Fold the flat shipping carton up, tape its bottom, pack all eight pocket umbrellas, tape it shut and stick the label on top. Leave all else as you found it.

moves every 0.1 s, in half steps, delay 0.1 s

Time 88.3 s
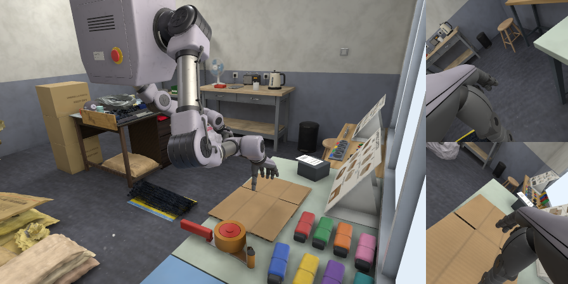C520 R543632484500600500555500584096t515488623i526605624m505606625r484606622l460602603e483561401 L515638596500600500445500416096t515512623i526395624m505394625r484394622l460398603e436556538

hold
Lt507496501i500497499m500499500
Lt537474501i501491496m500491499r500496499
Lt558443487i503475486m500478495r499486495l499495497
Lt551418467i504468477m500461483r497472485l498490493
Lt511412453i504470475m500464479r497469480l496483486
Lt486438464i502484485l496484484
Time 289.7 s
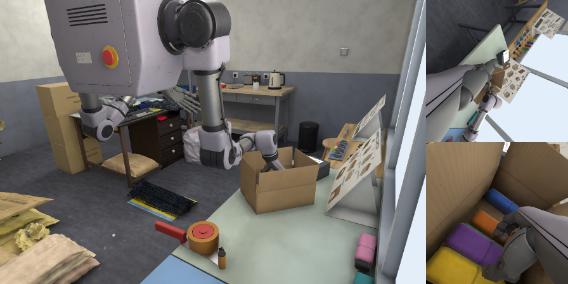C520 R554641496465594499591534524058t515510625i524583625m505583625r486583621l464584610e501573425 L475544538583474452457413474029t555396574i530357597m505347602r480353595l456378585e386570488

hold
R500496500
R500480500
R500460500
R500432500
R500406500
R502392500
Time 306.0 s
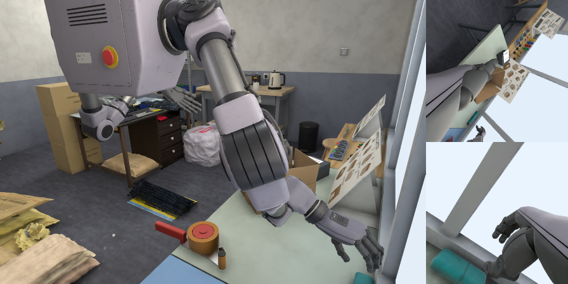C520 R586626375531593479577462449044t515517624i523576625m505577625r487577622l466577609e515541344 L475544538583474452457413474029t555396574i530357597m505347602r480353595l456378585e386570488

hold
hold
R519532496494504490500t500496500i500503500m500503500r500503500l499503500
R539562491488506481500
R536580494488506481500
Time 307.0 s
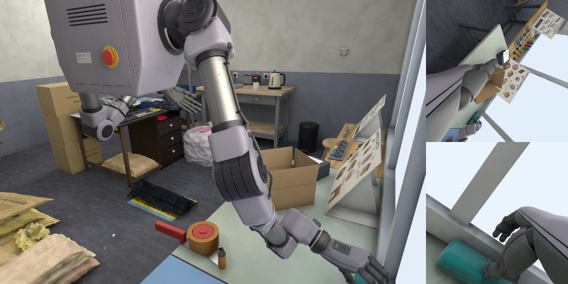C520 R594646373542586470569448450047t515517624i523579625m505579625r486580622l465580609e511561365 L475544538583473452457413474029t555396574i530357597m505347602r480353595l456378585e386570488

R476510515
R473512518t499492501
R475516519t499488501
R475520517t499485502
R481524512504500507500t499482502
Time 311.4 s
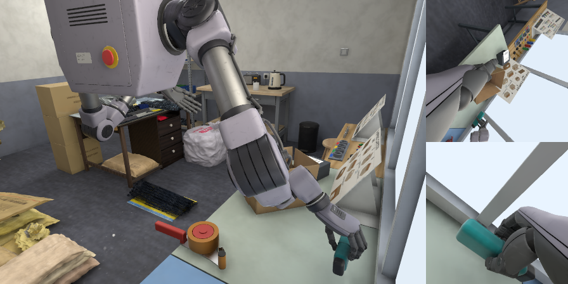C520 R587632395511599488584484448028t515524624i522567625m505567625r487567621l468566609e518550353 L475544538583473452457413474029t555396574i530357597m505347602r480353595l456378585e386570488

R493438617495482495500l498500500
R489438617499482494500l499499500
R485438618501480494500l498500500
R481440615503480495500l498500500
R481440615505478495500l498499500
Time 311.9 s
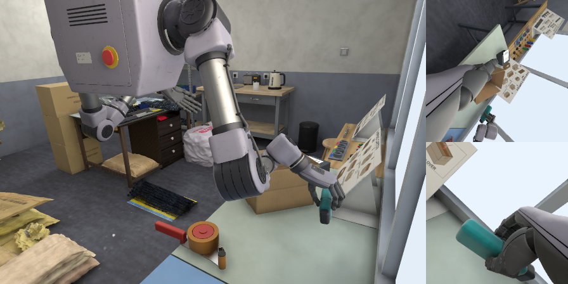C520 R584616426518598488591479464027t515524624i522567625m505567625r487567621l468567609e512563369 L475544538583473452457413474029t555396574i530357597m505347602r480353595l456378585e386570488

R479444614507478496500i500493499l498499500
R479446614507476496500t501514497l498499500
R476450620507474497500l498499500
R476456620504472499500l498499500
R475466622503470503500l498499500
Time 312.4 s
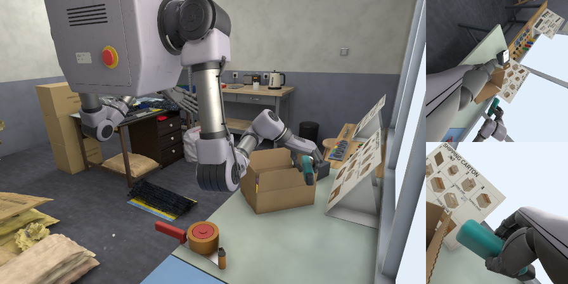C520 R579603455523597497595477481028t515524624i522567626m505567625r487567621l468567609e501573392 L475544538583473452457413474029t555396574i530357597m505347602r480353595l456378585e386570488

R472476627502468509500l498499500
R468492626499466514500l498499500
R465504621496466516500l498499500
R464514609495468519500l498499500
R470518585495474519500l498499500
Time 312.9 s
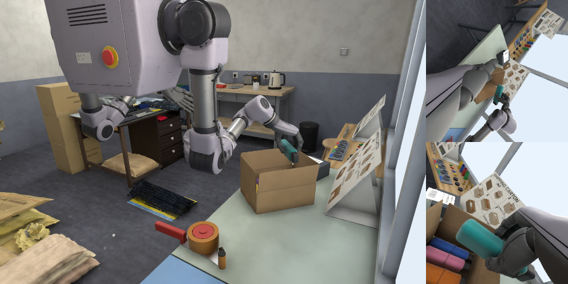C520 R570598491513599502598487513028t515524624i522567626m505567625r487567621l468567609e493574420 L475544538583473452457413474029t555396574i530357597m505347602r480353595l456378585e386570487

R483512547497484512500i500493498l498499500
R495504513501494504500l498499500
Rl498499500
R500500498l498499500
R502506500l498499500
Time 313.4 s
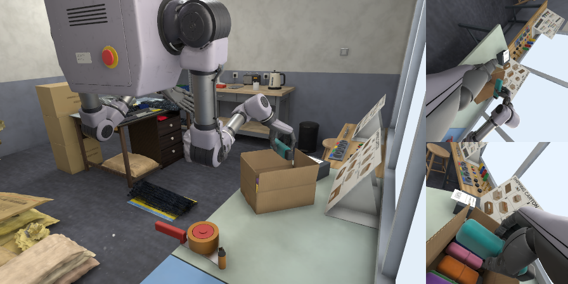C520 R566601500505600501597495523027t515524624i522567626m505567625r487567621l468567609e493573429 L475544538583473452457413474029t555396574i530357597m505347602r480353595l456378585e386570488

R503538505497502503500l498499500
R504574507494502507500l498499500
R505594512494502509500l498499500
R506596510494502507500l498499500
R505594505l497499500
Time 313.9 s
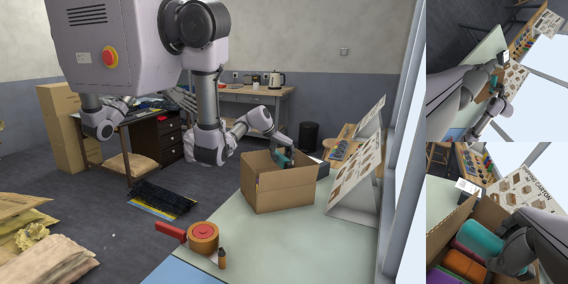C520 R567617502500600497598500522027t515524624i522567626m505567625r487567621l468567609e496572430 L475544538583474452457413474029t555396574i530357597m505347602r480353595l456378585e386570488

R501594502498500501500l497499500
R500592500l497499500
R500582500l497499500
R500566500l497499500
R500544500l497499500
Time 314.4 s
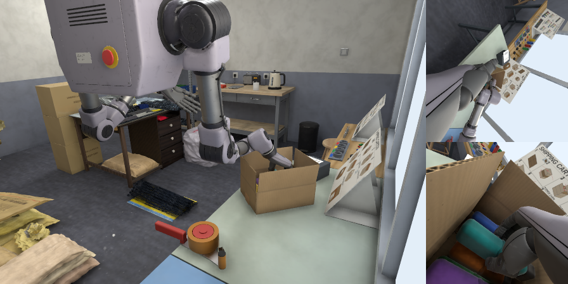C520 R567641502499600495598502521027t515524624i522567626m505567625r487567621l468567609e500572432 L475544538583473452457413474029t555396574i530357597m505347602r480353595l456378585e386570488

R500522500l497499500
Rm500497500l497499500
R500502500
R500502500
Rt501510498i500495499m500498499r500499500
Rt500504500i500498500m500499500
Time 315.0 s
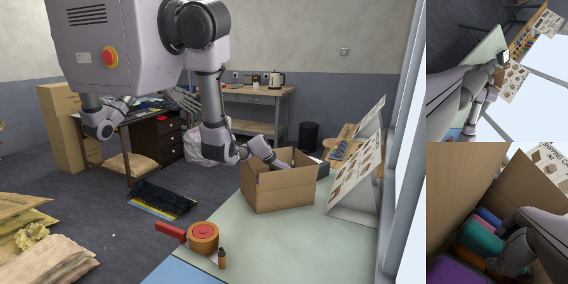C520 R568645502499600496598502521027t515524624i522566625m505567625r487567621l468567609e501571433 L475544538583473452457413474029t555396574i530357597m505347602r480353595l456378585e386570488

Rt500499500i500501500m500501500r500501500
Rl500501500
Ri500502500m500502500r500502500l500502500
Rt500500499i500502500m500502500r500502500
Rt500498499i500505500m500505500r500503500l499504500
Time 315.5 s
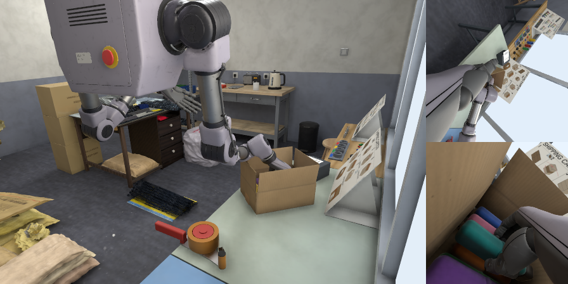C520 R568645502499600496598502521030t515521625i522567625m505567625r487568622l468568609e501571433 L475544538583474452457413474029t555396574i530357597m505347602r480353595l456378585e386570488

Rt500495499i501510500m500510500r499506500l498507500
Rt500495500i501511501m500511501
Rt500498501i501511501m500510501r500504500
Rt500501500i501509500
Rt500502500m500506501
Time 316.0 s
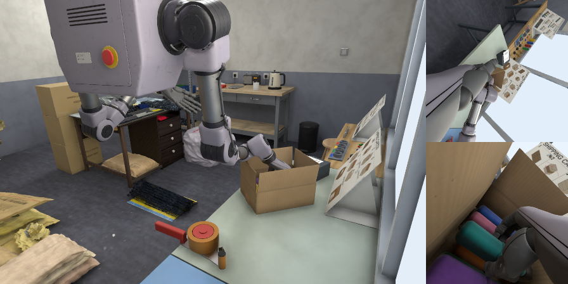C520 R567645502499600496598502521043t515516624i523574625m505575625r487575622l466576609e501571433 L474544538583474452457413474029t555396574i530357597m505347602r480353595l456378585e386570488

R502498499
R502482499i500505501
R504460501i500503501m500502501
R502428500i500498500m500497500
R500404502i500495500m500495500
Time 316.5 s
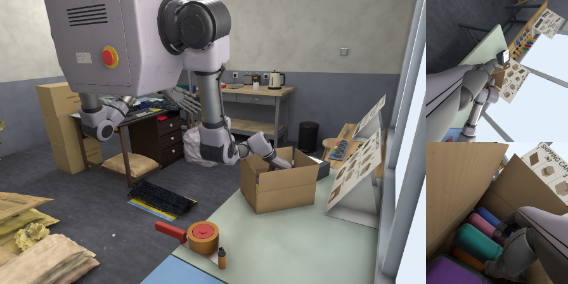C520 R568640502499600496598502521048t515518624i524581626m505580626r487575622l466576609e500572432 L475544538583473452457413474029t555396574i530357597m505347602r480353595l456378585e386570488

R498394500i500495500
R500392500
R498392500
R498398501
R498434501
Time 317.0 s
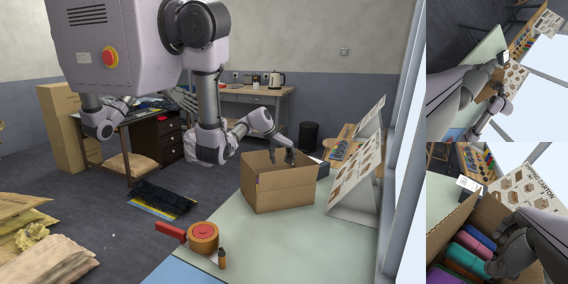C520 R567616502499600496598502521042t515518624i523576625m505576626r487575622l466576609e497572431 L475544538583474452457413474029t555396574i530357597m505347602r480353595l456378585e386570488

R500476500
hold
hold
R500500500
B500502497
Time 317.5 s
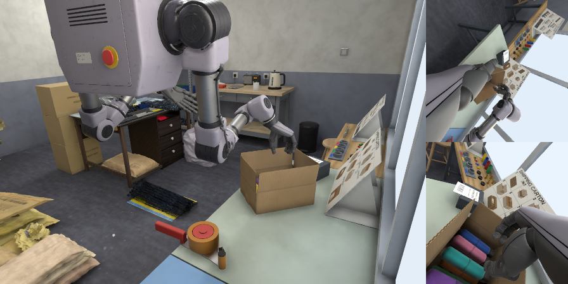C520 R567605502499600496598502521042t515518624i523576625m505576626r487575622l466576609e497572433 L475544538583474452457413474029t555396574i530357597m505347602r480353595l456378585e386570488

B501507491
B503512484
B504517478
B505522472
B506526466
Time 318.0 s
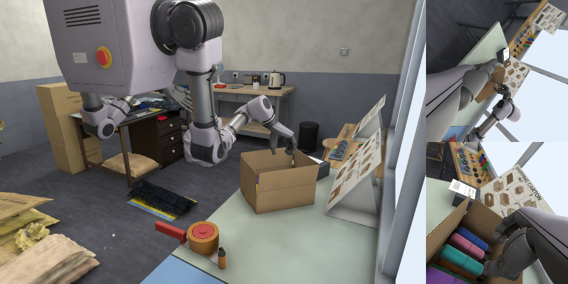C520 R567605499499600496599502516042t515518624i523576625m505576626r487575622l466576609e494572434 L476544540581473447456413476029t555396574i530357597m505347602r480353595l456378585e385570493

B507530460
B508535454
B509539449
B510542444
B511547438
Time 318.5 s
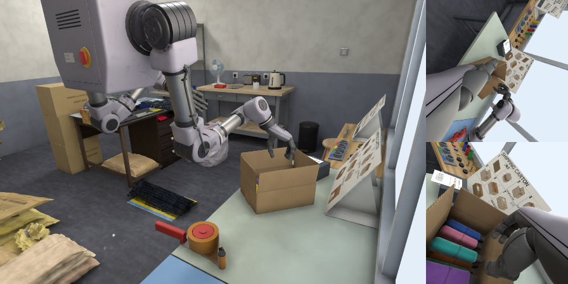C520 R563605489498600496600502500042t515518624i523576625m505576626r487575622l466576609e481572437 L481544545571473435453413484029t555396574i530357597m505347602r480353595l456378585e383570512

B513550434
B514553430
B515556426
B515558423
B516560420
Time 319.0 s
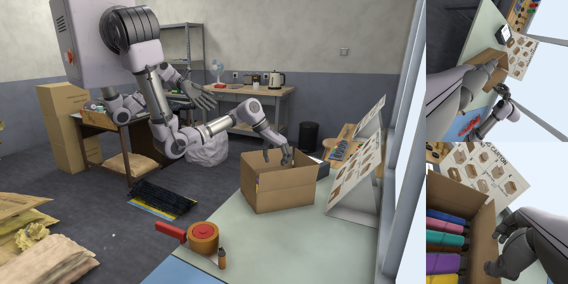C520 R555605477497600497597502474042t515518624i523576625m505576626r487575622l466576609e463572446 L489544551552473419450413497029t555396574i530357597m505347602r480353595l456378585e387570543

B517562418
B517563416
B518565413
B518566413
B518565414
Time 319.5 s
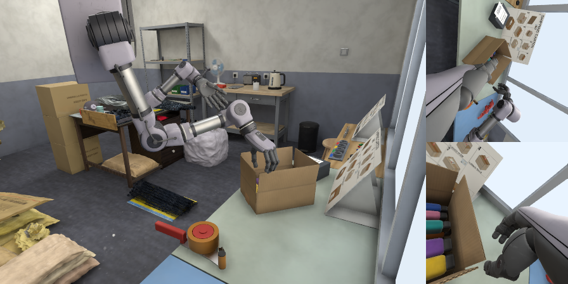C520 R541605464496600498584502446042t515518624i523576625m505576626r487575622l466576609e444572463 L501544555525473407451413512029t555396574i530357597m505347602r480353595l456378585e401570579

B518566412
B518565413
B518565414
B517563416
B516562417
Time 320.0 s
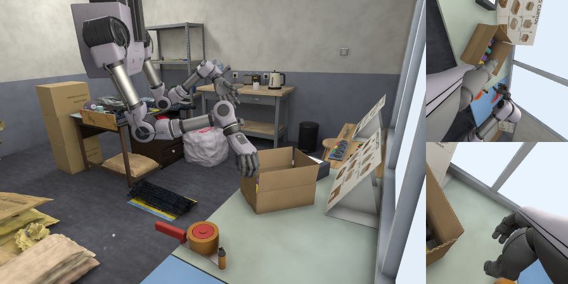C520 R524605457496600499563502422042t515518624i523576625m505576626r487575622l466576609e432572486 L515544556494473404458413527029t555396574i530357597m505347602r480353595l456378585e427570610

B516560420
B515557424
B514554428
B514553430
B513551433
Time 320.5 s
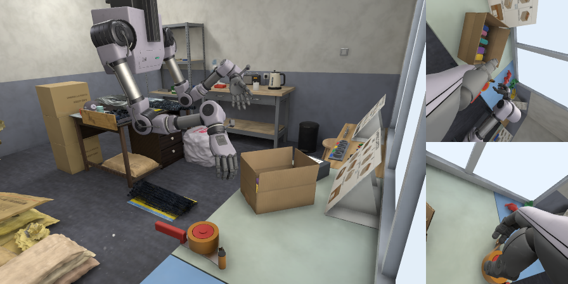C520 R507605455496600500538502408042t515518624i523576625m505576626r487575622l466576609e427572510 L526544552467473410467413538029t555396574i530357597m505347602r480353595l456378585e458570629

B511546439
B510542444
B509538450
B508534455
B507530460
